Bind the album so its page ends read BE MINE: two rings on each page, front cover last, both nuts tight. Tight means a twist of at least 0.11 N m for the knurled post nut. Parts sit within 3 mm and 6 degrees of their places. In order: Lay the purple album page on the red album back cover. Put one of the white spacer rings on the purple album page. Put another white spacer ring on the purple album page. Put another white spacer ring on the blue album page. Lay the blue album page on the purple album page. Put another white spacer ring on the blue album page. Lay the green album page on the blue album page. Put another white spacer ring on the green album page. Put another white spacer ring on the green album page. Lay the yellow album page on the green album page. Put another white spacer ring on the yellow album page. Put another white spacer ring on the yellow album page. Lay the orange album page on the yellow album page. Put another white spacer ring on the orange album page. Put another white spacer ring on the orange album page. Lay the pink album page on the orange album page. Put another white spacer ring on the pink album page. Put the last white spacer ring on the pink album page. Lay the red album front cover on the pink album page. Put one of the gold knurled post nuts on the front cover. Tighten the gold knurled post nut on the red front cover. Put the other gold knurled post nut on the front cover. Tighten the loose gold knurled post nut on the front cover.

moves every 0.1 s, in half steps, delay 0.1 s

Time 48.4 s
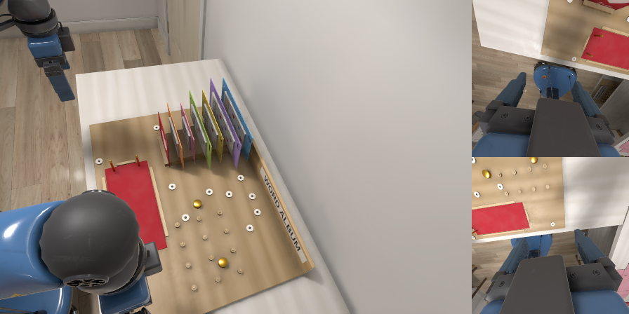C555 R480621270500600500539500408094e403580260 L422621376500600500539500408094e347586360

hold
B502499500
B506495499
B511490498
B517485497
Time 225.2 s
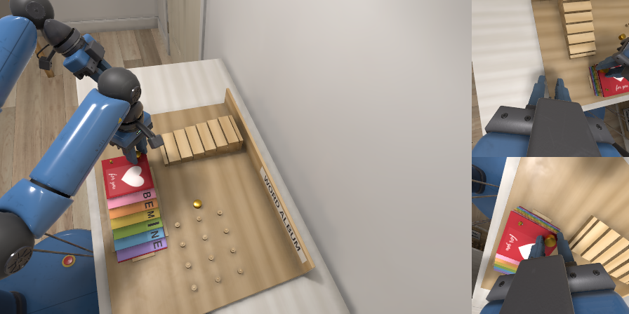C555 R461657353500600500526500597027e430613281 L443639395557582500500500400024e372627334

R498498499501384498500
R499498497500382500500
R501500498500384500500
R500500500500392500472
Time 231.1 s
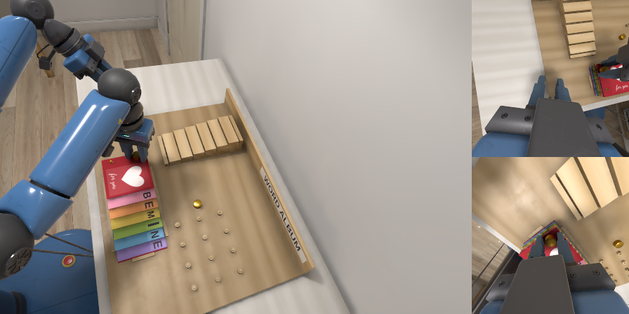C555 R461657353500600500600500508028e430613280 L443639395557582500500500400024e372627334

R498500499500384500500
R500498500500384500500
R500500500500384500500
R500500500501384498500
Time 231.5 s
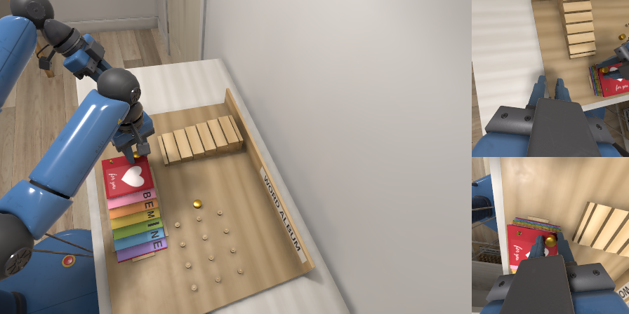C555 R460657353500600500556500583028e430613281 L443639395557582500500500400024e372627334

R500500500501384498500
R500500500498384499500
R500498500500384500500
R500498500500382500500
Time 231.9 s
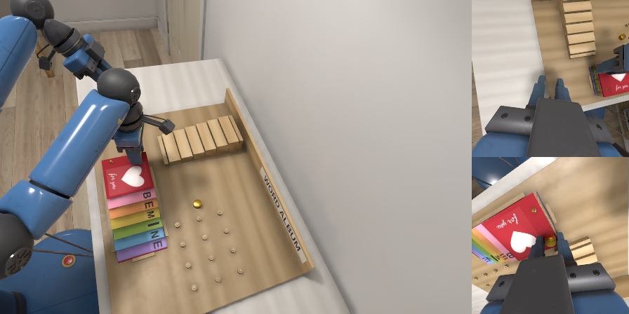C555 R460658353500600500471500596028e430613281 L443639395557582500500500400024e372627334

R501500498500392500472
R498500499500434500500
R498500499500478500500
hold
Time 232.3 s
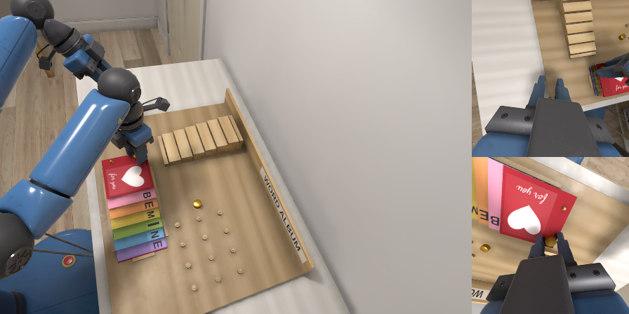C555 R460658353500600500420500561028e430613281 L443639395557582500500500400024e372627334

hold
hold
hold
hold
R500500500500550500500
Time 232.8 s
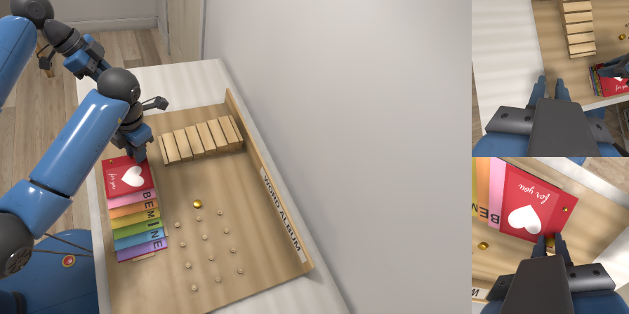C555 R460658353500600500420500559021e430613281 L443639395557582500500500400024e372627334

R500500500500600500500
R500500500500614500500
R500500500500616500500
R500500500500616500500
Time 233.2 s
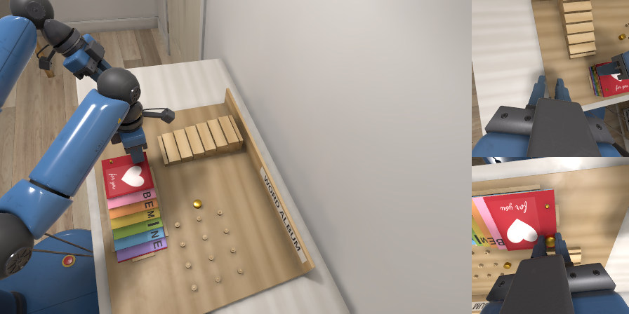C555 R460658353500600500478500597021e430613281 L443639395557582500500500400024e372627334

R500500500500616500500
R500500500500616500500
R500500500500616500500
R500500500500616500500
